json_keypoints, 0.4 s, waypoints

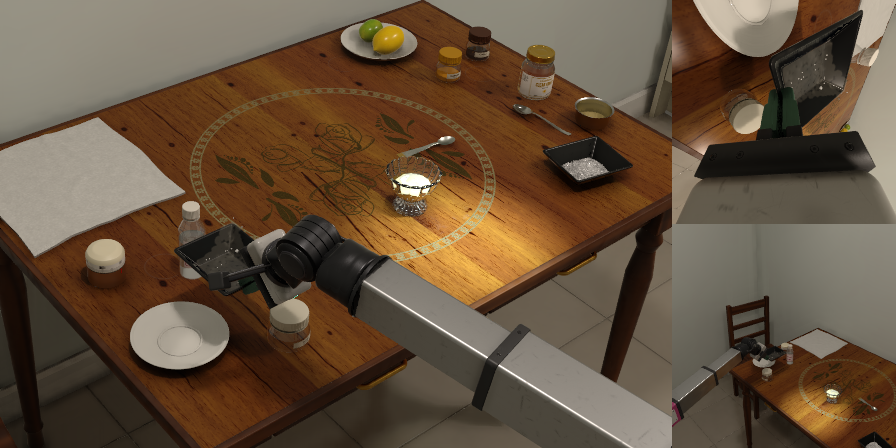R 495 873 123, 45 47 -76, 53 55 65, 3. Camera -750 695 1208, 79 4 -61, 9 -99 6
{"arm": {"points": [441.6, 816.7, 214.9, 489.1, 866.6, 116.0, 501.2, 879.3, 130.8]}}

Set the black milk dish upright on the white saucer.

{"arm": {"points": [392.4, 866.1, 171.1, 437.3, 919.9, 73.2, 447.1, 931.5, 86.2]}}
